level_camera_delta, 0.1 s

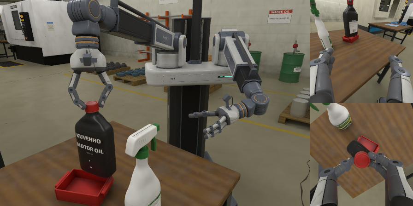R -180 200 548, 1 98 -19, -95 -5 -31, 30, tips 0 -24 145, 12 23 146, -12 23 146. L 161 345 701, -95 23 -19, -19 -1 98, 126, tips 0 76 145, 12 -74 147, -12 -74 147. Camera 489, -1 35 94, 100 2 0

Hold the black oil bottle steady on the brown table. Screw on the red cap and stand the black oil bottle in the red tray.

R471497485499484501485t500522492i500482493m500481493 L500500500t500500500i500500500m500500500
